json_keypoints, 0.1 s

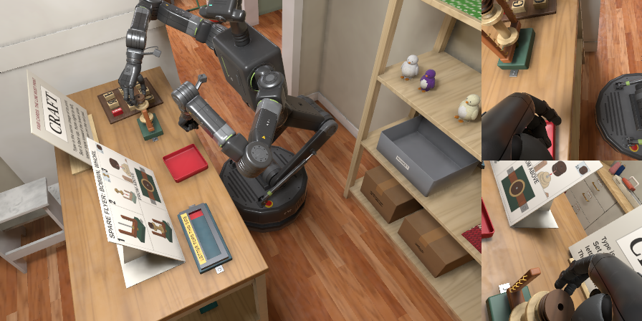R 497 -96 994, 0 -1 -100, 81 58 -1, 51, tips 15 14 125, 24 80 126, 6 80 125, -10 40 66, -21 39 59. L 340 164 949, -39 23 -89, -37 85 38, 52, tips 15 -1 125, 15 -92 126, 6 -44 74, -10 -41 66, -21 -39 59. Base. Camera 631 1116 1852, -27 -60 -75, -87 49 -8
{"right": {"points": [497.1, -95.5, 1113.7, 468.1, -117.0, 993.9, 525.5, -75.7, 993.5], "thumb": [15.1, 14.0, 124.6], "index": [23.8, 79.7, 126.0], "middle": [6.3, 79.7, 125.4], "ring": [-9.6, 40.0, 65.5], "little": [-21.5, 39.4, 59.3]}, "left": {"points": [387.1, 137.2, 1055.6, 326.4, 194.8, 962.3, 353.1, 133.6, 935.0], "thumb": [14.9, -0.7, 124.7], "index": [14.7, -92.1, 125.7], "middle": [6.3, -43.7, 74.0], "ring": [-10.0, -40.7, 65.8], "little": [-21.0, -38.9, 59.5]}, "base": [0.0, 0.0, 0.000]}

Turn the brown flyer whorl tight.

{"right": {"points": [498.7, -96.1, 1113.6, 480.2, -127.1, 993.8, 515.1, -65.0, 993.5], "thumb": [15.2, 13.9, 124.6], "index": [23.8, 79.9, 126.0], "middle": [6.7, 79.7, 125.6], "little": [-20.6, 38.6, 59.2]}, "left": {"points": [387.2, 137.3, 1055.3, 326.4, 194.9, 962.1, 353.2, 133.5, 934.7], "index": [14.7, -91.9, 125.6], "middle": [6.3, -43.2, 73.8], "little": [-20.6, -38.9, 59.6]}}
